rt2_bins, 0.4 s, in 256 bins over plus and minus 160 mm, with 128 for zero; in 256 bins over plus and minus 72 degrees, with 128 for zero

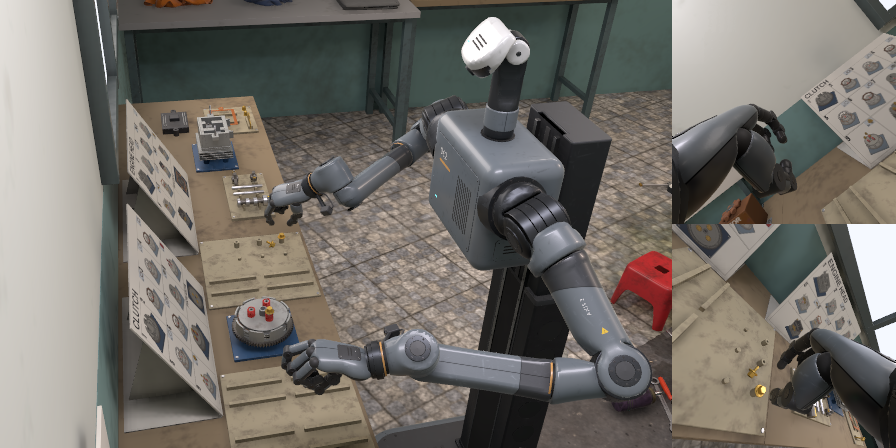R 421 -381 78, 7 -33 -94, 95 -26 17, 17, tips 17 23 123, 26 69 124, 6 44 75, -13 40 67. L 528 306 198, 64 -12 -75, -74 14 -66, 13, tips 17 -26 108, 26 -67 110, 6 -44 75, -13 -40 67. Base. Camera 731 1221 1154, -23 -80 -55, -97 25 4

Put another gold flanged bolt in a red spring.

0 124 124 123 127 128 127 208 128 128 128 128 128 128 128 128 128 128 128 128 128 128 128 128 128 128 220 128 128 128 128 128 128 128 128 128 128 128 128 128 128 128
